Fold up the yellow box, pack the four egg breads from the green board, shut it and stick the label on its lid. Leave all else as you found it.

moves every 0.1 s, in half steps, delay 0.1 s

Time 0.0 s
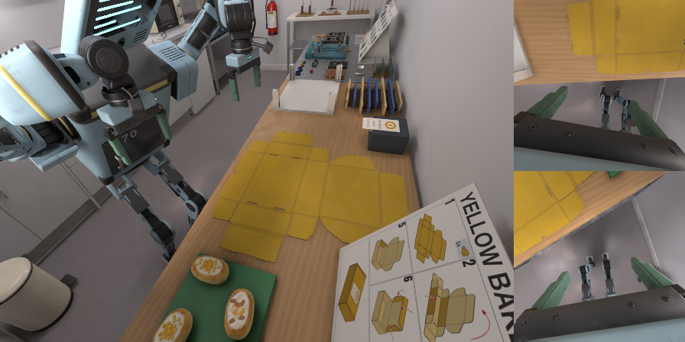C542 R427584370500600500442500419110e368541322 L487585444499600500443500418110e469525518

hold
R500494500e515524492 L500494500e496490499
R499478502e535552485 L498478500e487468499
R500464502e547556488 L500462500500500498500e483450498
R500460500e543544500 L500458500e485446498
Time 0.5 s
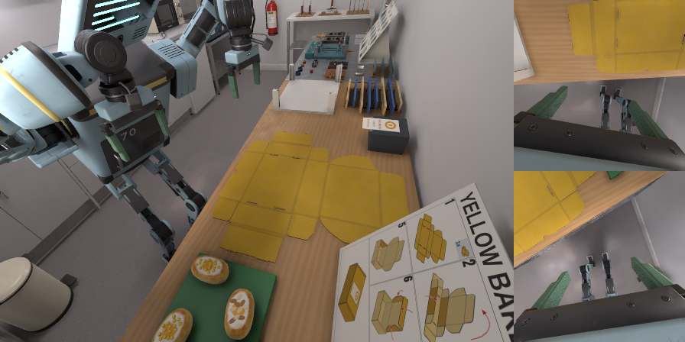C542 R427580370500600501442500419110e371547320 L487581444500600500443500418110e467522518

R500466500e534532504 L500466500e488454495
R500482500e520518505 L502480500500500502500e494470493
R501498498 L502496500
L500502500
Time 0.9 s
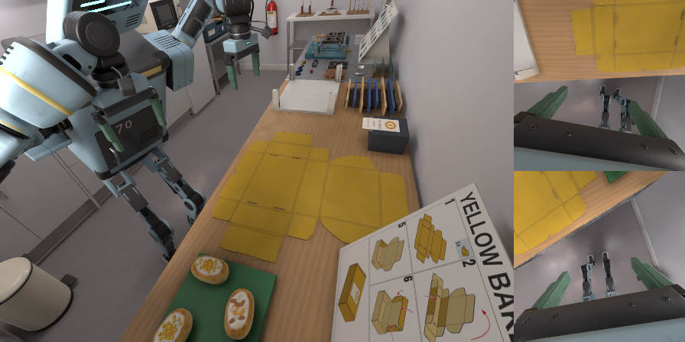C542 R427574370500600501442501419110e378554321 L487575444500600500443500418110e465512517

R500500500
hold
hold
hold
L503498503
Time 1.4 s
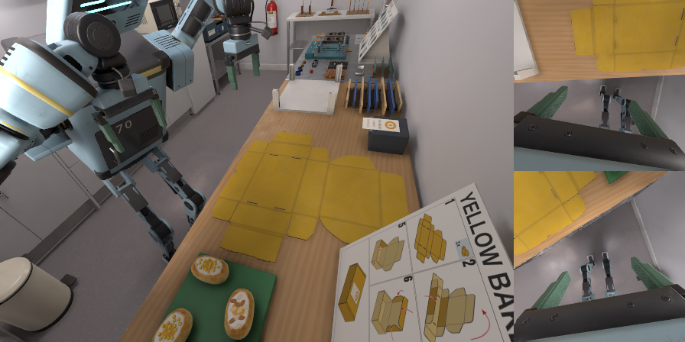C542 R427574370500600501442500419110e378554321 L487575444499600500443499418110e465512517

L504498509500498500500
L508496515500494498500
L512494522500492498500
L513492528498490499500e487500524
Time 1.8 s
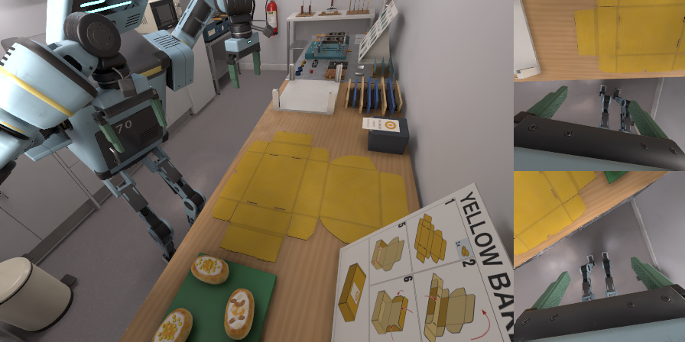C542 R427574370500600501442500419110e378554321 L488575446500600500445500417110e464513519

L514492534498488499500e485500531
L516490539497488497500e486504534
L519490545497486497500e485506539
L519492551498484499500e482510544
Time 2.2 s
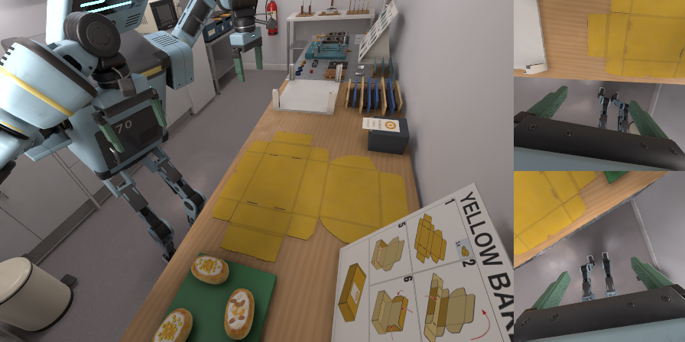C542 R427574370500600501442500419110e378554321 L492573454502600498453499412110e462513525

L518494555496482499500e481514548
L516498558496482499500e480520552
L513500561494482499500e480522552
L511504561494480501500e480528554
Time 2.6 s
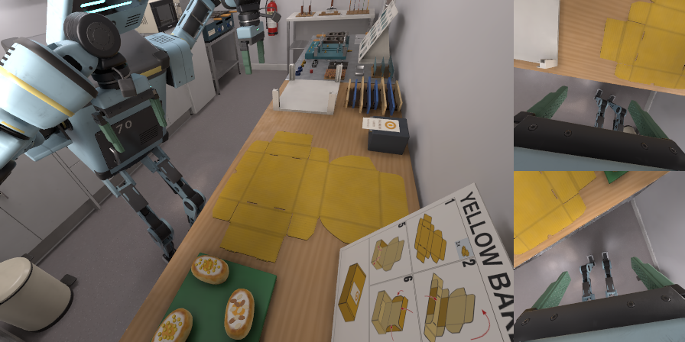C542 R427574370500600501442500419110e378554321 L495572466503600494465496406110e458517536

L509506560493480504500e482532552
L506514556493482504500e482540552
L502518551491484504500e483544549
L499524548491484506500
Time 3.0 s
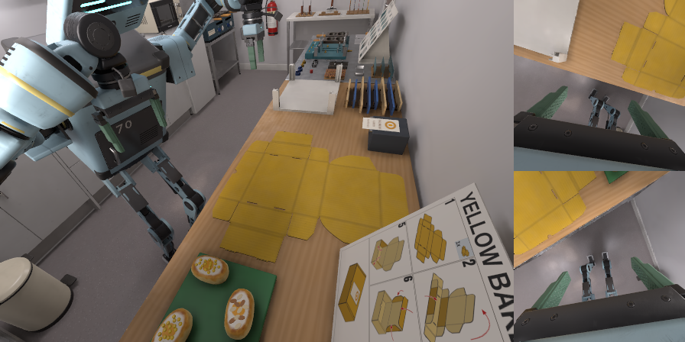C542 R427574370500600501442500419110e378554321 L497574479502599488479489403110e453524548

L496528540490486509500
L494534532490488509500
L493536522490492511500
L489538513490494511500e506562523
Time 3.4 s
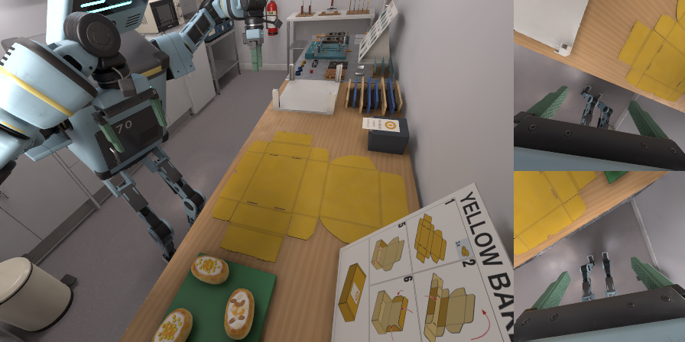C542 R427574370500600501442500419110e378554321 L496581487497598480490480403110e451537558

L486540501490496511500e511570520
L485542491492500510500e519568510
L485540483492504510500e521564503
L483536473492506510500e526562496
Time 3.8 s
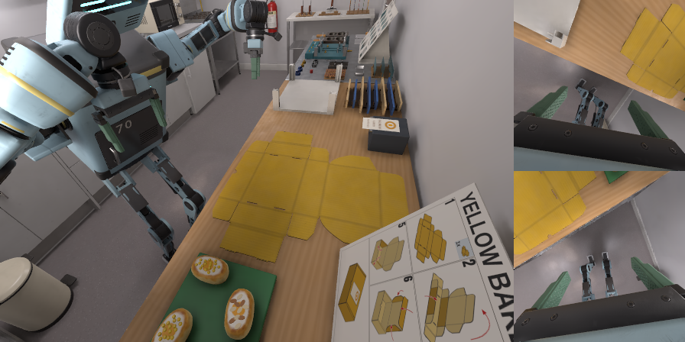C542 R427574370500600501442500419110e378554321 L493589487491596474493473404110e453551562

L481534466494508508500e530558488
L480530460496510507500e535554483
L479526456497514505500
L478520452499516502500e542544469
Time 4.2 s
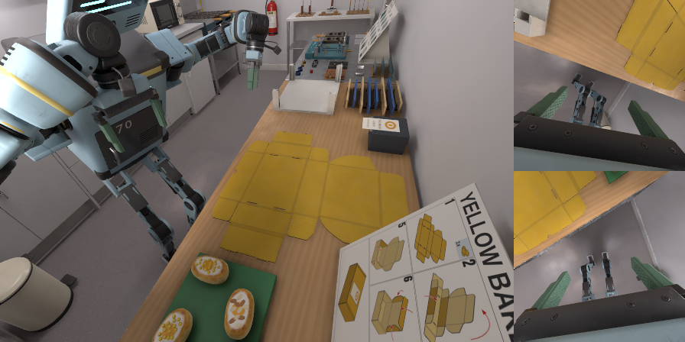C542 R427574370500600501442500419110e378554321 L489597479482594470488467406110e459564560

L477516450500516502500
L477512450502516500500e543530458
L477510450503516497500e539506459
L476504452505518495500e538496455
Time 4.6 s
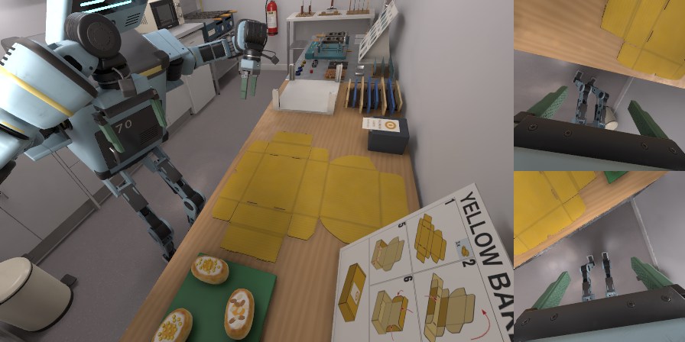C542 R427574370500600501442500419110e378554321 L484600469478594473478468408110e469573552

L476502454507518494500e539498451
L479500458506516492500e536498452
L481500464508516490500e531490457
L482498469508516490500e527484458
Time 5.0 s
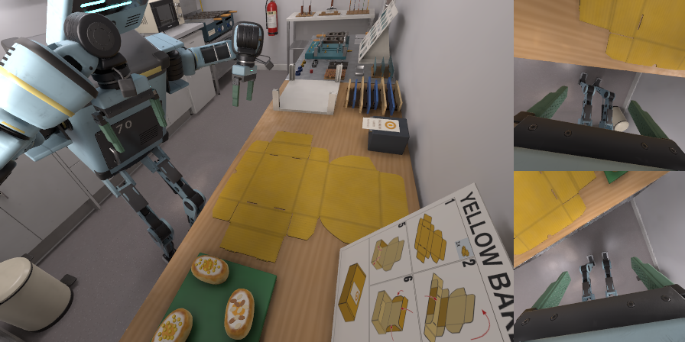C542 R427574370500600501442500419110e378554321 L479601459479596480465474410110e477573542

L483496471508514490500e525484459
L486496475510512489500e523480459
L488496478509512487500e519476467
L489496482507510488500e515478468
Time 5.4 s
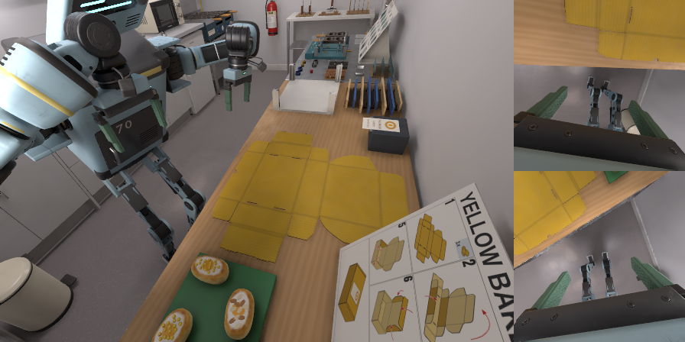C542 R427574370500600501442500419110e378554321 L476600453486598489453483413110e483569533

L490494486508510490500e513480470
L493494489508508490500e510478475
L496494491506506490500e507478480
L496496491504504493500e506480482
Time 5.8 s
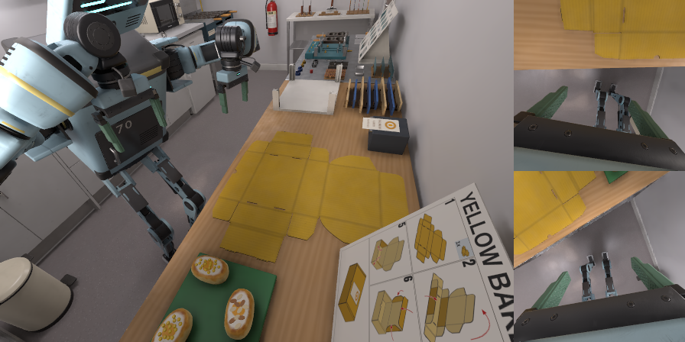C542 R427574370500600501442500419110e378554321 L474599449495600496445494416110e486564526

L497498495504504493500e502486485
L497498497505504495500
L497498497503502497500
hold
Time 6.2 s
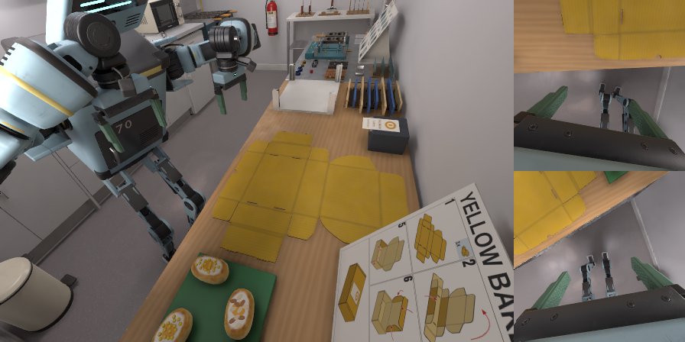C542 R427574370500600501442500419110e378554321 L473598448499600500443500418110e487561523

L500500500500500498500
hold
hold
hold
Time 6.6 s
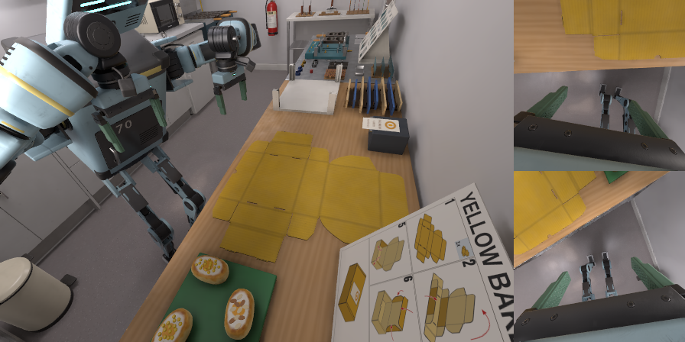C542 R427574370500600501442500419110e378554321 L473598448500600500443500418110e487560522

hold
R501500504
R500502508504502501500
R499502515509502502500
R498502519513504501500e493500496
R498504525516506500500e493496498
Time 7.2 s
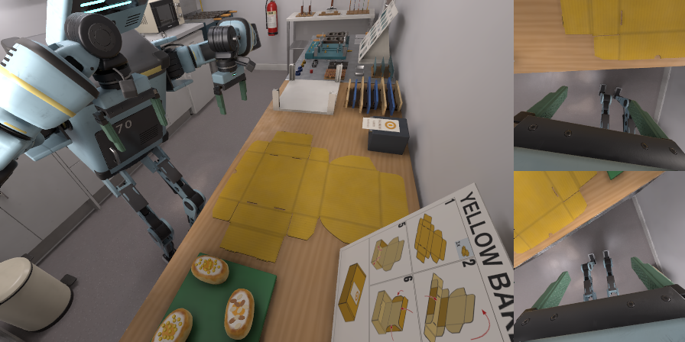C542 R427574372499600504441502419110e379554321 L473598448500600500443500418110e487560522

R495502530519506502500e493502496
R495500536521506503500e495506495
R496500542526510504500e495504497
R495498547530512505500e492506492 Le497494505
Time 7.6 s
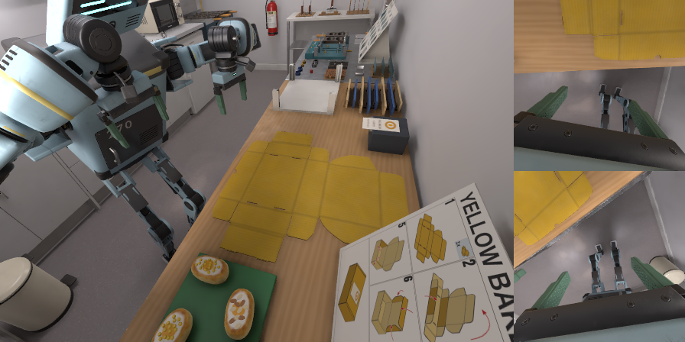C542 R426575377498599515438511422110e377554320 L473598448500600500443500418110e487560522

R494492551532514506500e490504494
R493486555535516510500e488500495
R492482558538518513500e493506496
R492474560543520514500e488510493
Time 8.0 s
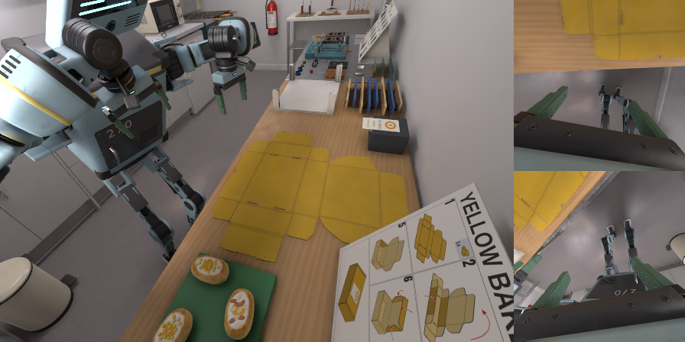C542 R425573388496593537430524433110e376555319 L473598448500600500443500418110e487559522

R494466559546524518500e487508491
R496458559547526521500e487506491
R499450556549528525500e488506493
R504442550551530531500e485506491
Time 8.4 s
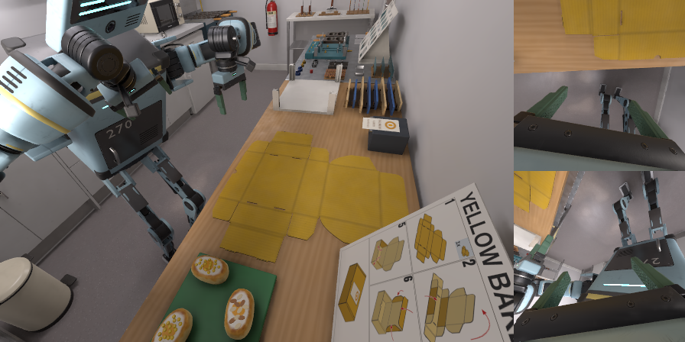C542 R423566403494572569415532459110e373556317 L473598448500600500443500418110e487559522

R511434543554532534500e485510491
R519428534555534538500e483506490
R527424524556534542500e484506492
R534422512557536548500e484508492
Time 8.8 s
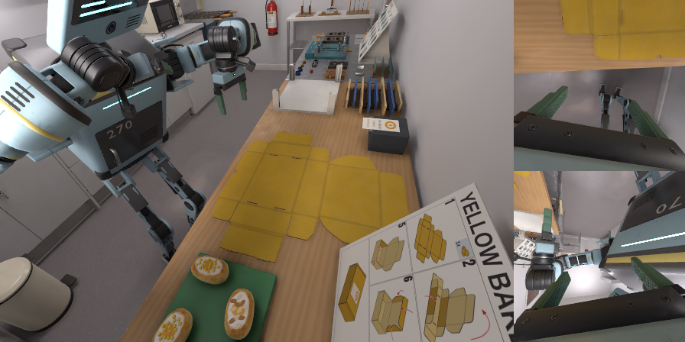C542 R425552412499539592402517492110e370558316 L473598448500600500443500418110e487560522

R543426500558536552500e484510492
R554432485559538555500e484514492
R563436470559538557500e482508492
R571450456560538561500e482508492
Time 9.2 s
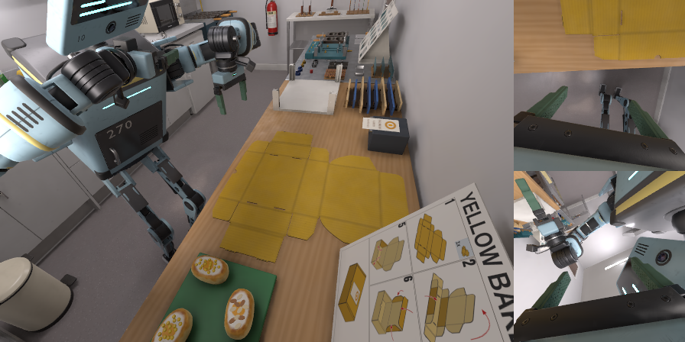C542 R433537413515505599403481516110e366559314 L473598448500600500443500418110e487560522

R576464442559538564500
R573474430562536567500
R569484421565536571500
R566500416567534572500
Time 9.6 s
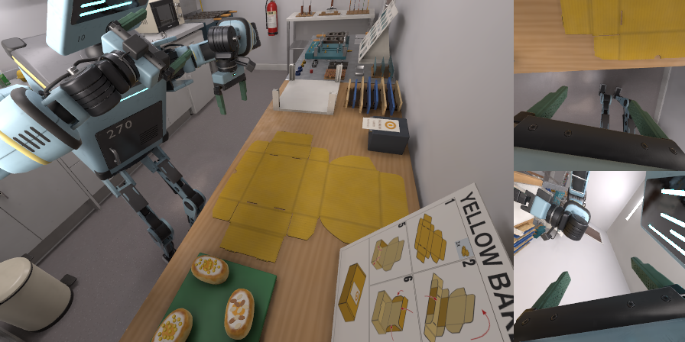C542 R451526401551476583436425518110e362561312 L473598448500600500443500418110e487560522

R557514412567534572500
R548532412567534572500
R538546412569534570500
R526562413568534568500
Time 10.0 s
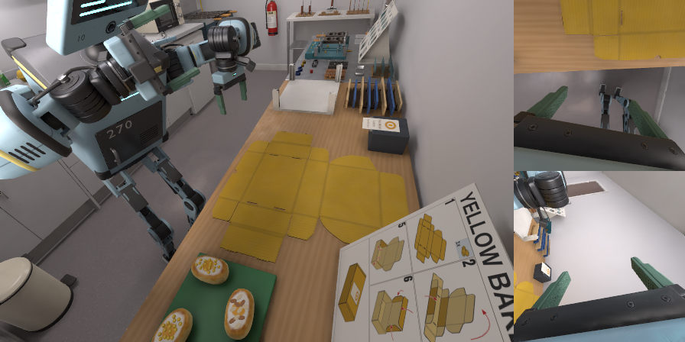C542 R464529382582480554488402481110e357560311 L473598448500600500443500418110e487559522

R514576416566536566500
R500586426563538565500
R487592431561540563500
R474596438557540562500
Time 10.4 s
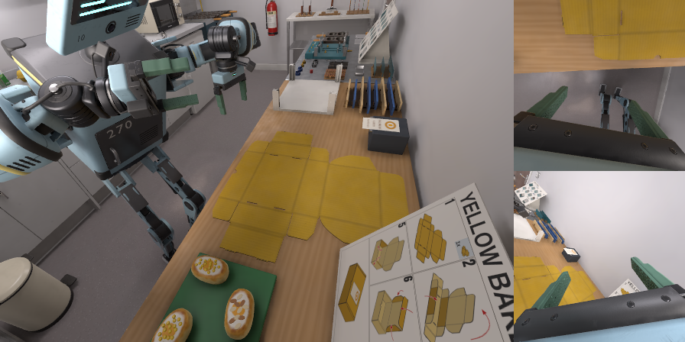C542 R468543366596503528520423440110e352561309 L473598448500600500443500418110e487560522

R460598448554540561500e479492497
R448596457549540558500
R438590464544542555500
R429584472540542554500
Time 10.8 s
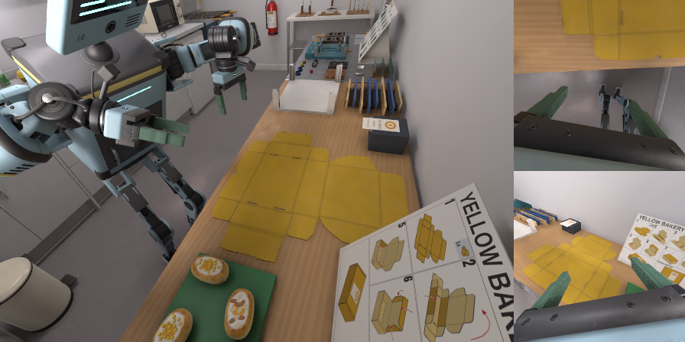C542 R460567352589545507521473406110e347560309 L473598448500600500443500418110e487559522

R422576478536540553500
R420568485531538550500
R417560490526536547500
R416552492522534546500
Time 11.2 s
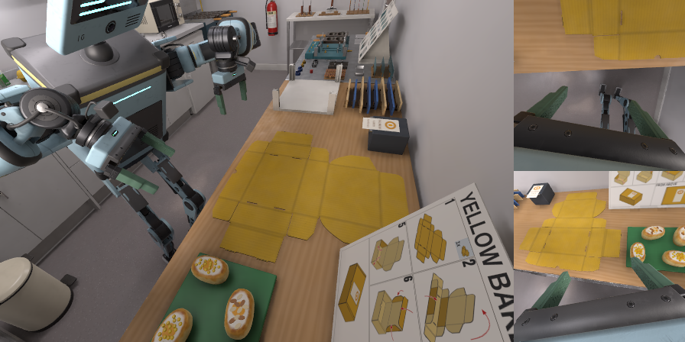C542 R443584347565576500495504400110e342560308 L473598448500600500443500418110e487559522

R418542493517532543500
R421534497514530540500
R426528500511526536500
R430520499508522533500
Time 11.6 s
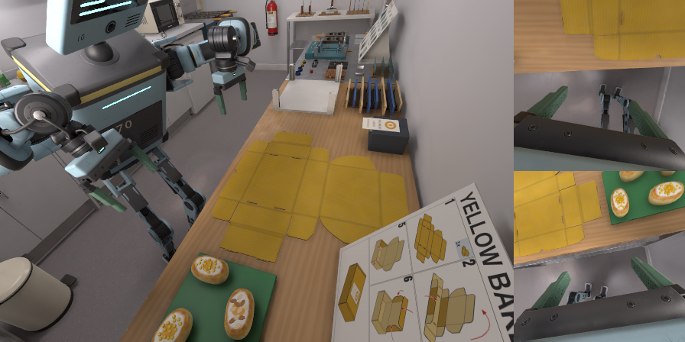C542 R424594346537593499468512406110e339560308 L473598448500600500443500418110e487559522

R436514499507520529500
R444510499505518528500
R453508501502516524500
R459504502503512520500
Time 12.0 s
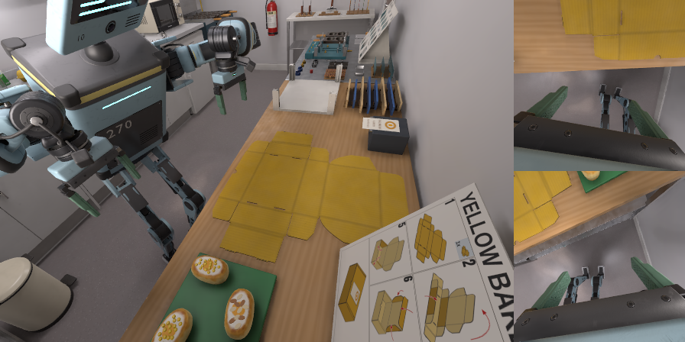C542 R410597345515599500451507413110e336560308 L473598448500600500443500418110e487559522

R465502500502510516500
R473502500501508512500
R482502500500504508500
R492500500501502506500
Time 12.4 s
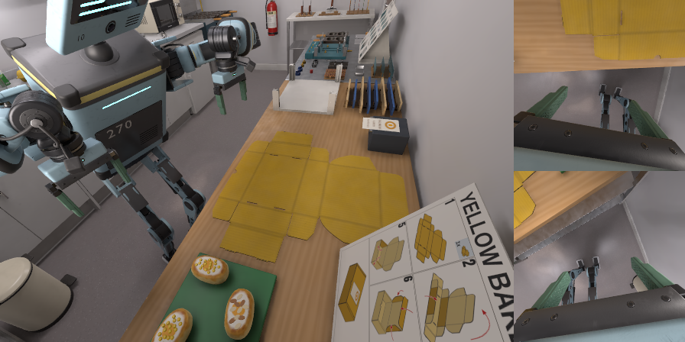C542 R402598346502600500443501418110e335559308 L473598448500600500443500418110e487559522

R498500499
hold
hold
hold
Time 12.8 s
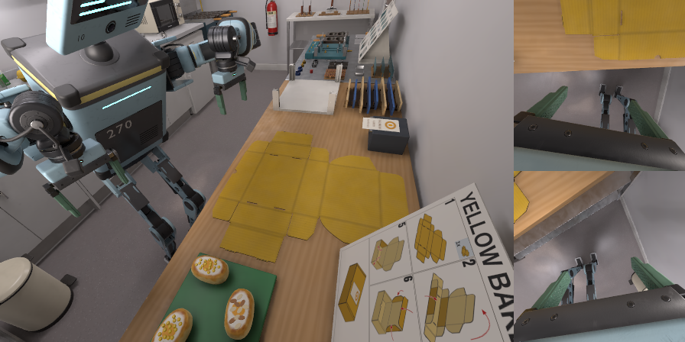C542 R401598345500600500442500418110e335559308 L473598448500600500443500418110e487559522

B504500503
B514501513
B529502527
B543504540
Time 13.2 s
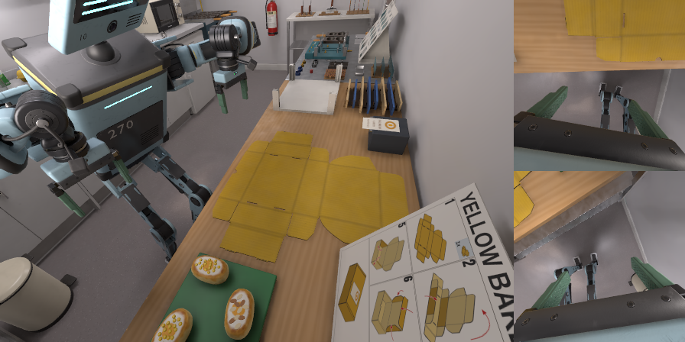C542 R406598345500600500445500417110e339559307 L475598449501600500445500416110e488559523

B553505549
B557505552
B555505551
B549505546
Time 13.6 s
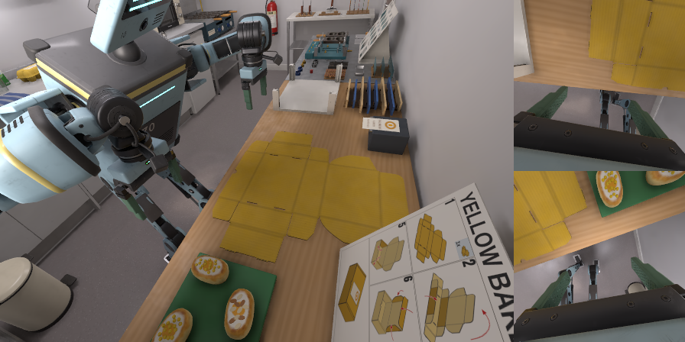C542 R443598342500600500458500409110e379559295 L496598455500600500458500409110e496559530

B540503538
B527502525
B511501511
hold
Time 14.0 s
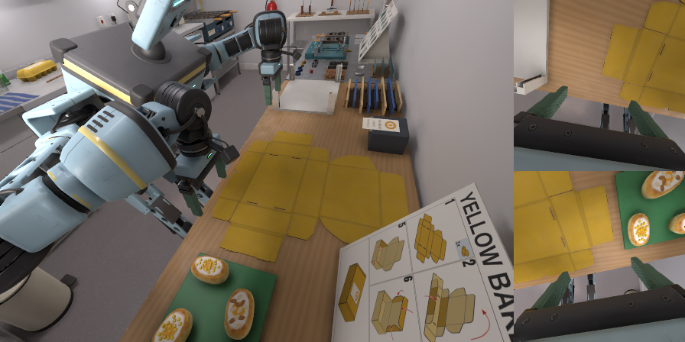C542 R468599343499600500467500406110e413559290 L509599461500600500467500406110e501559537

hold
hold
hold
hold
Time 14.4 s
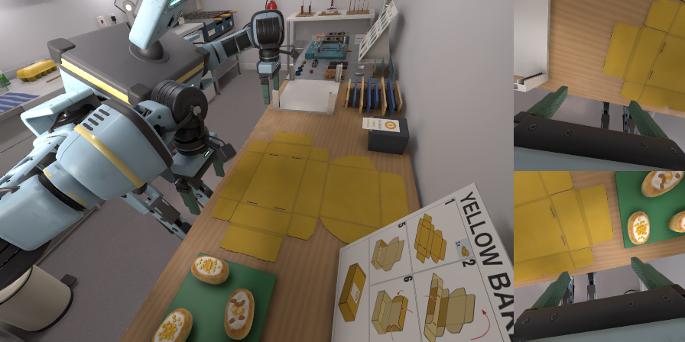C542 R466598344500600500467500406110e413559290 L508598462500600500467500406110e501559537

hold
hold
hold
hold
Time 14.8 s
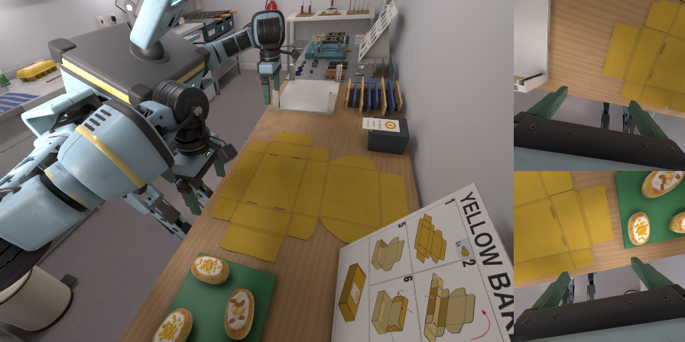C542 R467598344500600500467500406110e413559290 L508598462500600500467500406110e501559537

E493500
E471501
E441501
E417502
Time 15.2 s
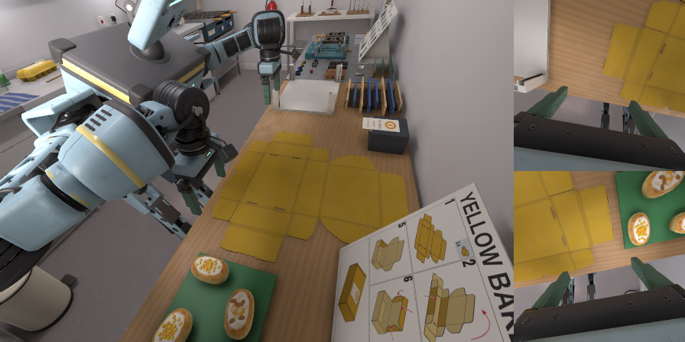C542 R467598344500600500467500406110e413559290 L508598462500600500467500406110e501559537

E412502
E429502
hold
hold
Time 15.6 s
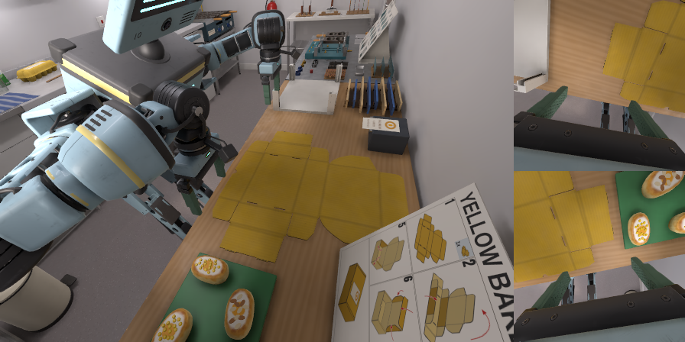C542 R467598343500600500467500406110e413559290 L508598461500600500467500406110e501559537

hold
hold
hold
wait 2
R503540527504500498490 L484530468496500502490
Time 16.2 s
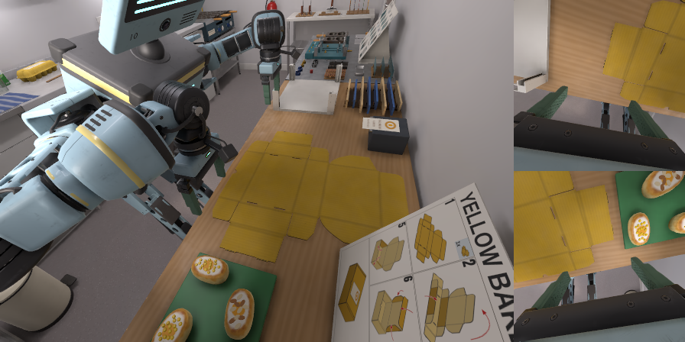C542 R467598344500600500467500406110e413559290 L508598462500600500467500406110e501559537

R506580554507500497500 L467558436495500502500
R508594562509500496500 L462570425493500503500
R506592559509500496500 L462568425493500503500
R505596550502500499500e541538513 L461568426493500503500
